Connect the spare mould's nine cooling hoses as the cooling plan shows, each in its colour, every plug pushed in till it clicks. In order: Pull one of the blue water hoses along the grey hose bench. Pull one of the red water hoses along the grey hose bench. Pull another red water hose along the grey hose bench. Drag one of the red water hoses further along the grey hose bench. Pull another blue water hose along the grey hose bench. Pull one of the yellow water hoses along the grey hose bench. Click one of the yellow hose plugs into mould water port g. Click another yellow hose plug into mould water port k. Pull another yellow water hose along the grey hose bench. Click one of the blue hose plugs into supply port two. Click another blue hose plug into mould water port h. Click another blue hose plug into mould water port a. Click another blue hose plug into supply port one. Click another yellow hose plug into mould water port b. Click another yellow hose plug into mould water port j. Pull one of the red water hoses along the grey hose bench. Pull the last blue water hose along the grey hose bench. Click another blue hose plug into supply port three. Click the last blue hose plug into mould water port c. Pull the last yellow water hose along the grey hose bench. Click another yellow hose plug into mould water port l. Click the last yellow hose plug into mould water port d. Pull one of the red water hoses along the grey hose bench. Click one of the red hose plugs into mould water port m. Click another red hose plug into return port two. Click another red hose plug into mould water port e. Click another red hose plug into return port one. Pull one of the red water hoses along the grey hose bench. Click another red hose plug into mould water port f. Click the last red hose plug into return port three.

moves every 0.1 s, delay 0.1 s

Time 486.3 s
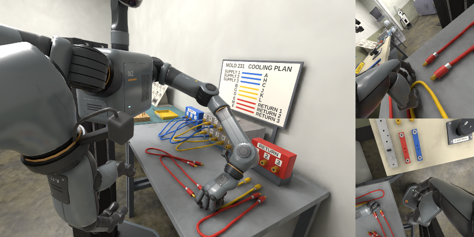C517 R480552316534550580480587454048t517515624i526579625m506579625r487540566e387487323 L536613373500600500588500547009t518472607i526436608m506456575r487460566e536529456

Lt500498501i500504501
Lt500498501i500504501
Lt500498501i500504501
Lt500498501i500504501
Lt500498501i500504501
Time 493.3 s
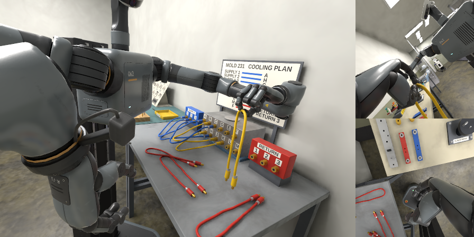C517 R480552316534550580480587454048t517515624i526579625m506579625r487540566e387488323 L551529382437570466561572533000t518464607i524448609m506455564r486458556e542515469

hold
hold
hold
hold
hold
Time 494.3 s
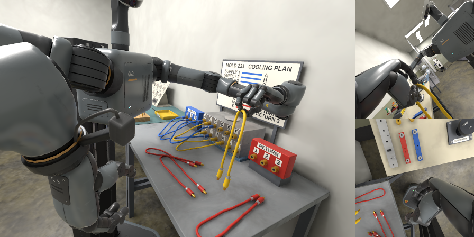C517 R480552316534550580480587454048t517515624i526579625m506579625r487540566e387488323 L551529382437570466561572533000t518464607i524448609m506455564r486458556e542515469

hold
hold
hold
hold
hold
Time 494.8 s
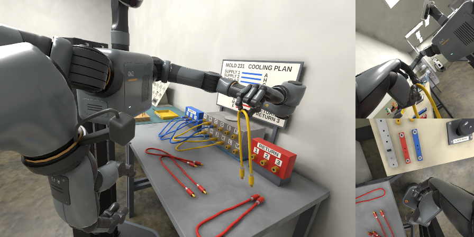C517 R480552316534550580480587454048t517515624i526579625m506579625r487540566e387488323 L551529382437570466561572533000t518464607i524448609m506455564r486458556e542515469

hold
hold
hold
L500500503
L500501506500500499500
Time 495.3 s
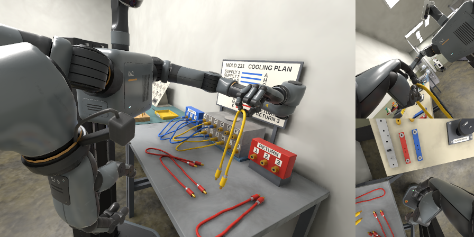C517 R480552316534550580480587454048t517515624i526579625m506579625r487540566e387488323 L550529382437570466561572533000t518464607i524448609m506455564r486458556e542515469

L501503511501499498500
L501504515502499497500
L501504521502499496500
L502505527502499495500
L502507532503498495500
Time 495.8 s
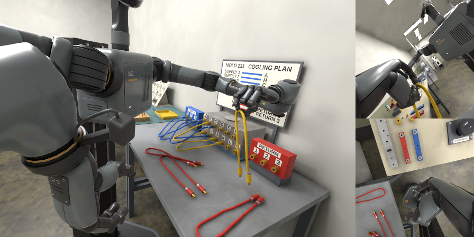C517 R480552316534550580480587454048t517515624i526579625m506579625r487540566e387488323 L551531391441574467565567536000t518464607i524448609m506455564r486458556e542514480

L502509537503497494500
L503510542504497493500
L503511546504498492500
L502513547505498492500
L499516544505497492500
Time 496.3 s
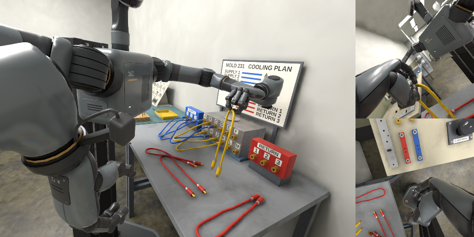C517 R480552316534550580480587454048t517515624i526579625m506579625r487540566e387488323 L552537413453583470570555544000t518464608i524448609m506455564r486458556e536511502

L488524525504498493500
L477533504504499495500e492501516
L471535489503500496500
L470533482502500497500
L469533481502500497500
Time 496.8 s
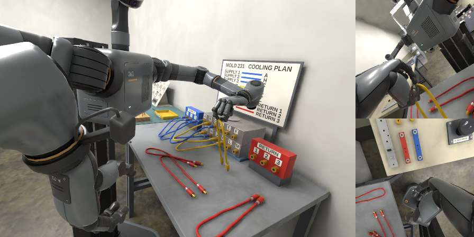C517 R480552316534550580480587454048t517515624i526579625m506579625r487540566e387488323 L541553419464590475575544550000t518464608i524448609m506455564r486458556e532512511

L469533482503500496500
L468532481503500495500
L467531480503500494500
L468531480504500493500
L470532481504500493500
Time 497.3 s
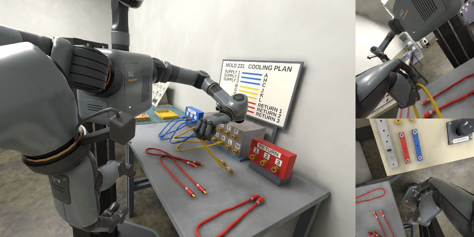C517 R480552316534550580480587454048t517515624i526579625m506579625r487540566e387488323 L524571408472594482578534552000t518464608i524448609m506455564r486458556e534518506

L472535483504500493500
L474538485504499492500
L476539486504499491500
L478540487505500491500
L481538488505500492500
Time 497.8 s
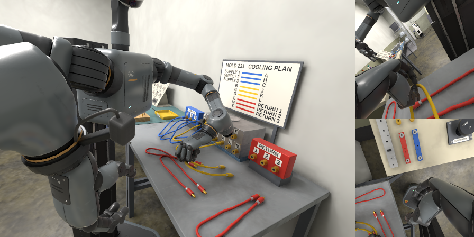C517 R480552316534550580480587454048t517515624i526579625m506579625r487540566e387488323 L511592398486599491582517555000t518464608i524448609m506455564r486458556e537523494

L483535489504500492500
L485530491503500493500
L488525493502500495500t503479487
L489518494502500496500
L489511494
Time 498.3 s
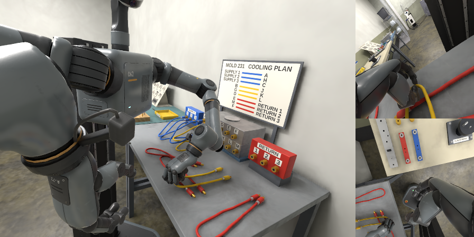C517 R480552316534550580480587454048t517515624i526579625m506579625r487540566e387488323 L503609393497600499583503556000t517465608i524448609m506455564r486458556e539527482

L491506495501500498500i499519486
L494503497
L497501498
hold
hold
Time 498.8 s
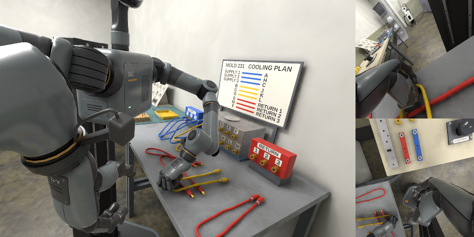C517 R480552316534550580480587454048t517515624i526579625m506579625r487540566e387488323 L500612391500600500583500556000t517465608i524448609m506455564r486458556e539527478

hold
Lt503482492i499515491m500500501r500500501
Lt500499505i500496507m500501505r500501505
Lt499523513i502471514m500499507r500500507
Lt500528512i503463513m500501509r500502509
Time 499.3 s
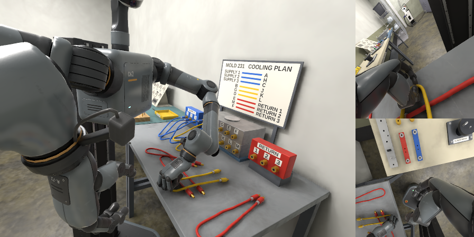C517 R480552316534550580480587454048t517515624i526579625m506579625r487540566e387488323 L500611391500600500583500556000t517465611i524448612m506456567r487458559e539527478

Lt500534509i504459508m500501507
Lt500533504i503463503m500501504
Lt500530501i503469499
Lt499528499i501490499
L506513505t499527498i499508501
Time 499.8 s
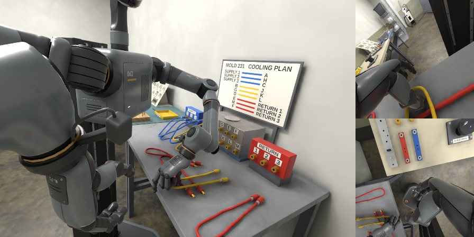C517 R479552316534550580480587454048t517515624i526579625m506579625r487540566e387488323 L498608389501600501583499556048t518491622i529398622m506456575r487460567e540525477

L507511505i499513502
L506507504t500509498i499510501
L503502502t500498500
L503500502t501493501i500505500
L503498502t500490502
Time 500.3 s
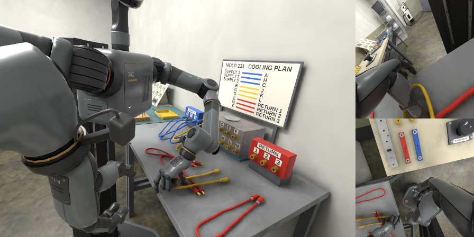C517 R480552316534550580480587454048t517515624i526579625m506579625r487540566e387488323 L500610391501600501583498556066t517515620i528407623m506456575r487460567e540526478

L502494502t500488501i499507500
L503489502t500488501i499507500
L502478501t500491501i500503500
L500466500t500494501i500499500
L499465500i500498500
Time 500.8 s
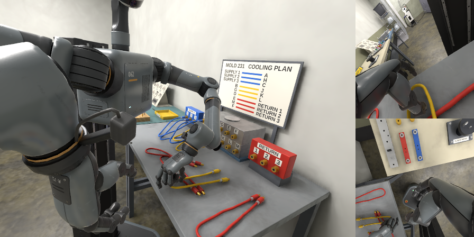C517 R481552316534550580480587454048t517515624i526579625m506579625r487540566e387488323 L501602391500600500583500556047t517499622i527414623m506456575r487460567e541520481

L499473500i500498500
L500485500
L501495500
hold
hold
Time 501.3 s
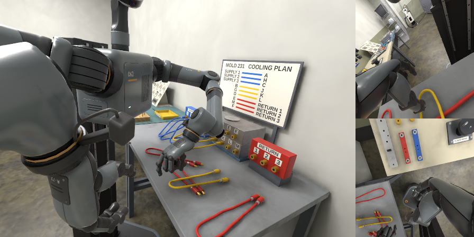C517 R480552316534550580480587454048t517515624i526579625m506579625r487540566e387488323 L501592391500600500583500556046t517496622i527412623m506456575r487460567e541516482

hold
Lt500501500i500498500m500500501
Lt500504501i501494501m500498513
Lt500510501i501489501m500486534
Lt500513500i501486500m500456546
Lt500512499i501491500m500446535
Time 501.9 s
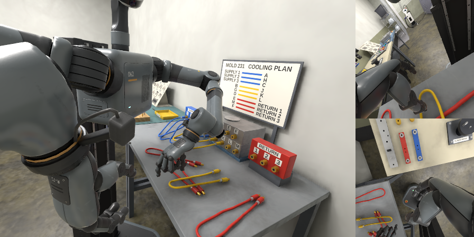C517 R480552316534550580480587454048t517515624i526579625m506579625r487540566e387488323 L501592391500600500583500556068t517506623i528400624m506443609r487460567e541516482

Lm500452515
Li500498499m500474501
Lm500488500
Lm500496500
Le499506504
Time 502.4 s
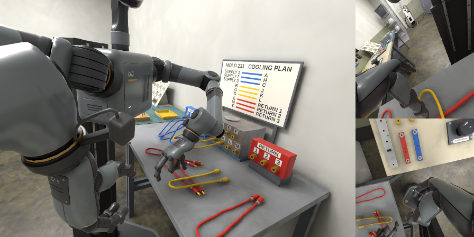C517 R480552316534550580480587454048t517515624i526579625m506579625r487540566e387488323 L501592391500600500583500556096t517513622i529398625m506393625r487460567e541516482

Le495524509
Le491536512
L500500501e488539511
L500499500500500500500e486539509
L500500500e483540507
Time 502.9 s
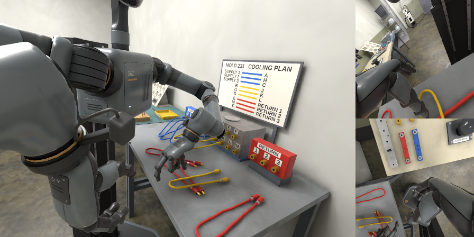C517 R480552316534550580480587454048t517515624i526579625m506579625r487540566e387487323 L501592391500600500583500556096t517513622i529398625m506393625r487460567e536534487

Le480540505
L500500500e477539502
Le475539500
Le472538497
Le469536495
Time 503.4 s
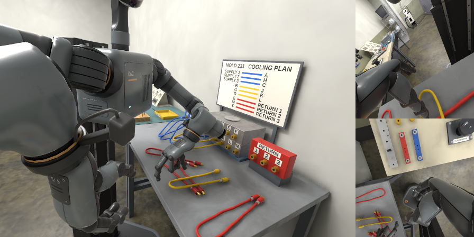C517 R480552316534550580480587454048t517515624i526579625m506579625r487540566e387488323 L501592391499600500583501556096t517513622i529398625m506393625r487460567e522556487

Le467534492
Le465532489
R501501502499500500500 L500498500t500496501i500502500m500504500e471524489
R506503507498499501500 L500494501t500490502i499508500m500510500e489508495
R514506514495497502500 L501489504t500490502i499509500m500512500e504497500
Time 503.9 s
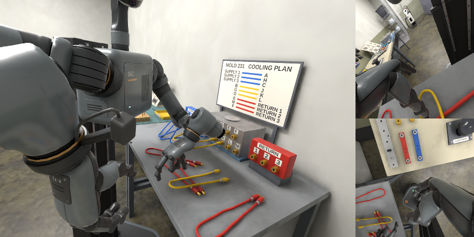C517 R481552318534551579480586453048t517515624i526579625m506579625r487540566e388487323 L501591392499600500583501556092t517509623i528402626m506398625r487460567e508569483

R524510524492494503500 L505483508500501499500t500488501i499507499m500512500
R531513532490492504500 L509479512500503500500t500489500i499507499m500512500
R535514535489492504500 L514477518501505500500t500491500i499509500m500512500
R536513535488492504500 L520479526501508499500t500491500i499510500m500512500e520481515
R536512535488492504500 L525482532501511499500t500491500i500504500m500505500e525473524
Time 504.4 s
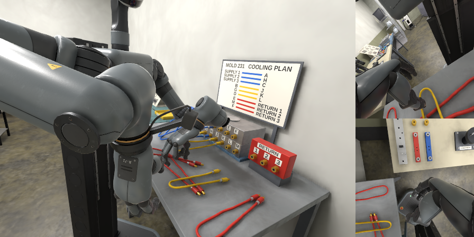C517 R496560335519567571483574435048t517515624i526579625m506579625r487540566e406484308 L506580401501600500587499549059t517493624i527417625m506417625r487460567e515563487

R536510535489492503500 L528485537502513498500i500503500m500504500e527465530
R534509533491493502500 L529488540502514496500t500499500i500503500e523461533
R531508531491493501500 L529491542501515495500t500503500i500500499m500501500e517460535
R528507529491494501500 L527492543500516495500t500496499i500503499m500504499r500500499e510461535
R526506527492495501500 L526493542499517494500t500500499i500501500m500501500r500500501e504464534
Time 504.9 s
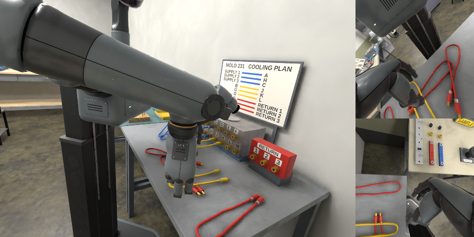C517 R513566353508580560491560421048t517515624i526579625m506579625r487540566e441485298 L521573423509600500597491524051t517488624i527420624m506421625r487460566e524543506

R525506526493495501500 L524494542499517493500t500498499i500502500m500502499r500499500e496474531
R523506525493495501500 L521495541499516493500i500500501m500499500r500500501e490483529
R521505523493495500500 L519496540498516492500t500499500m500499500
R519505522494495500500 L517497539497516491500
R517505521494496499500 L515497537497515491500i500500499
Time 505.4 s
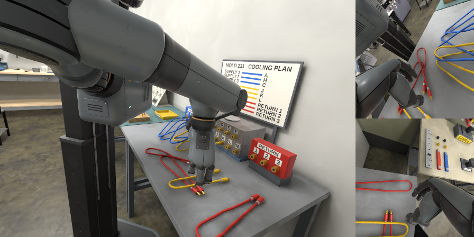C517 R525569367501587549498549413048t517515624i526579625m506579625r487540566e469487303 L533570446522597491597477494048t517486623i526421625m506422624r487460567e517530524

R516505520494496499500e536498517 L513496536496515491500
R516505519494496499500e533499517 L512496535495515491500
R515505518494496500500e530503516 L511497535495515491500
R514506517495497500500e528502518 L509497534494515491500
R512506515495497499500 L506497529494513492500
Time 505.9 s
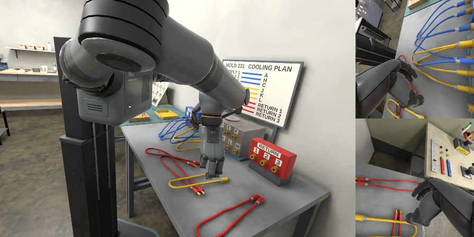C517 R533572377499592539505539408048t517515624i526579625m506579625r487540566e486488314 L539568466534590474586459470048t517485623i526421624m506421624r487460567e500511540

R508504511496497499500 L503497521496509494500
R505502507498498499500 L502498514497507495500e479470505
R505502505498499499500 L501498510498506496500
R505502505498499500500 L501499509498506497500
R506503507498498500500 L502499513497507496500
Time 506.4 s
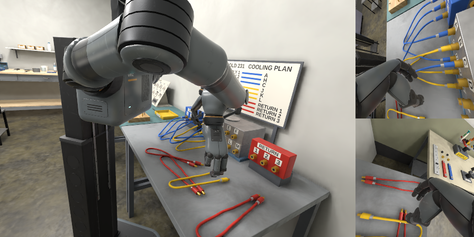C517 R536574382499594534509534406048t517515624i526579625m506579625r487540566e493488319 L540567473538585464576449461048t517485623i526421624m506421624r487460567e487499544

R508505512497498499500 L502498521494509494500
R510506515495497499500 L502497528493512492500
R510506515494496499500 L500496531493513491500
R510507515495497499500 L499496530493513491500
R510507513495497499500 L498496527492513491500
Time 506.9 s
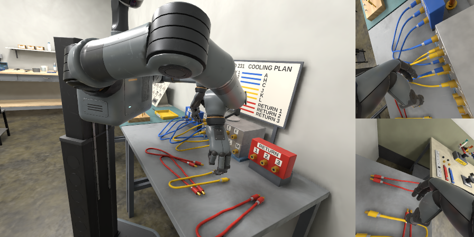C517 R541577389499597526515526405048t517515624i526579625m506579625r487540566e501490329 L539565487540573444558433453048t517485623i526421624m506421624r487460567e463522548

R509508513495496498500 L497496525492513491500
R509509513494496498500 L495496526492514492500
R509509513494497498500 L494495526492514492500
R508509513495497499500 L493494525492514492500
R508510513495496498500 L493494524491514493500
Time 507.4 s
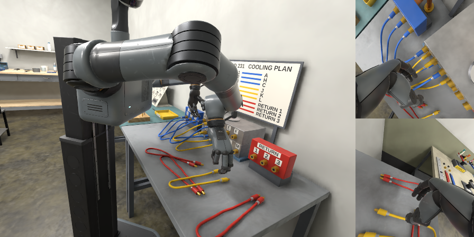C517 R546582396500599516522515404048t517515624i526579625m506579625r487540566e508493341 L536561501533557425533418453048t517485623i526421624m506421624r487460567e444532543

R508511512494496498500 L492494523491515493500
R508512512494496498500 L492493524491515493500
R508513512494495498500 L493493524491515494500
R508513512493495498500 L494492524492515495500
R508514511493496497500 L496492525492515496500
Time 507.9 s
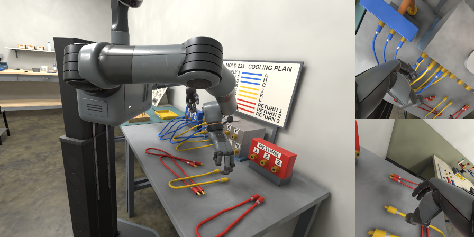C517 R550589403503600504530503405048t517515624i526579625m506579625r487540566e513497355 L530557514515540409509408461048t517485623i526421624m506421624r487460567e439536540

R507514510494496497500 L499492524492514497500
R505510508496497498500 L501494518494510498500e510491506
R503506505497498499500 L502496511497506499500e506488506
R501503501
hold
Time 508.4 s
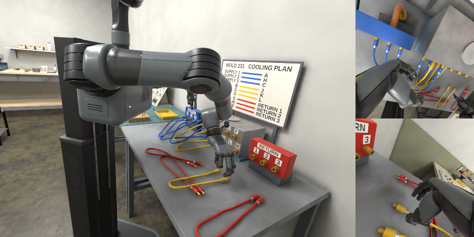C517 R553594407506600497535495406048t517515624i526579625m506579625r487540566e514501363 L530554522501531405500405469048t517485623i526421624m506421624r487460567e443532542

L499500499500500500500
hold
R500501500t500505500i500497500m500496500
R502505501500499500500t500506500i499491500m500491500
R504511501500498500500t500506500i499489500m500489500
R505517500500497500500t500505500i500495500m500494500
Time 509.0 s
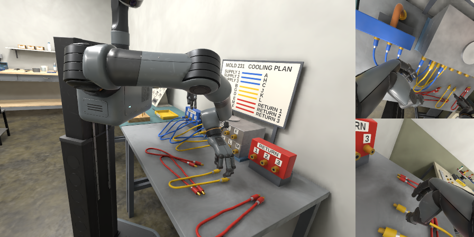C517 R553596407506600497536495407038t517519624i526573625m506573625r487540566e514503364 L529554522501531405500405469048t517485623i526421624m506421624r487460567e443532542

R506521501500497500500t500504500i500496500m500496500
R504519501t500504500m500499500
R501515500t500503499m500498499
R500512499t501510498i500495499m500495498r500501498
R500509500t500502500i500500499m500500499r500501500
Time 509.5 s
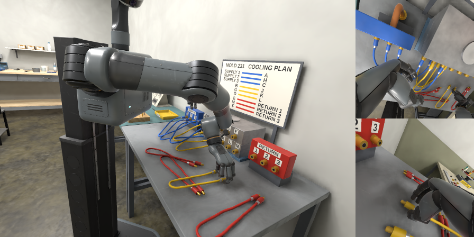C517 R555606407506600497538495408026t517525623i525567625m506567624r487540566e514509366 L529554522501531405500405469048t517485623i526421624m506421624r487460567e443532542

R500505500i500501500m500501501r500500501
hold
Rt500496501 L501500500
Rt500495501
Rt500500501i500497500m500496500
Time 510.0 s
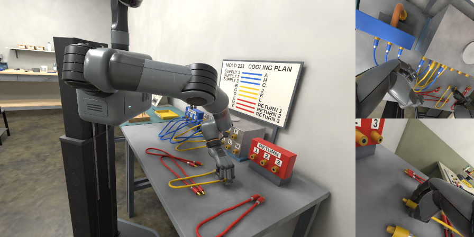C517 R556607407507600497538495408022t517529623i525568625m506567625r487540567e514509366 L529554522501531405500405469048t517485623i526421624m506421624r487460567e443532542

Rt500502501i500495500m500494500
Rt500503501m500494500
Rt500504500i500495500m500494500
Rt500505500i500495500m500494500
Rt500500499i500495500m500499499
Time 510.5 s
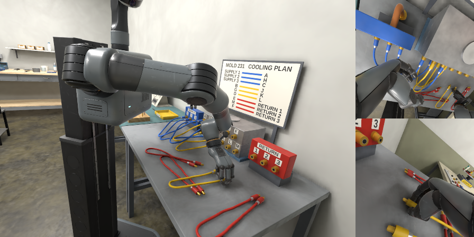C517 R555607407507600497538495408014t517531624i525562625m506561625r487540567e514509366 L529554522501531405500405469048t517485623i526421624m506421624r487460567e443532542

Rt501509497i500497498m500496497r500500499
Rt502522492i499491496m500490494r500500497
Rt504534485i499486494m500485492
Rt504534484i499485494m500484492r500500497
Rt504533485r500500497
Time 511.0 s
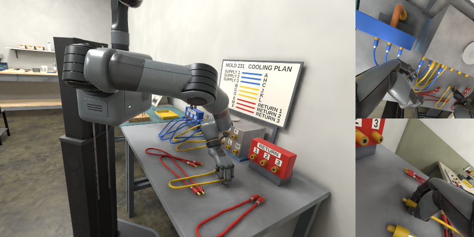C517 R555607407506600497538495408010t517533623i525561624m506559624r487540564e514509367 L529554522501531405500405469048t517485623i526421624m506421624r487460567e443532542

Rr500500497
Ri499484494r500500497
Rr500500497
R499501499500500500500
R499496499500500498500r500501497
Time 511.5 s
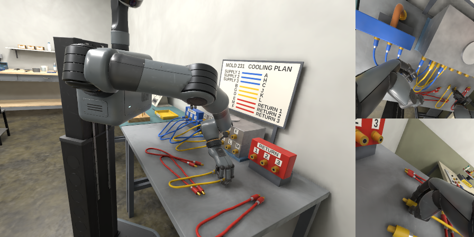C517 R555607407507600497538495408010t517534623i525561624m506559624r487540560e514509366 L529554522501531405500405469048t517485623i526421624m506421624r487460567e443532542

R499489499501500497500
R499478499502500495500t504525490i499488495m500487494
R499473499503500493500t504522492i499489496m500488495r500501499
R499478500502500494500
R499485500501500496500r500502499
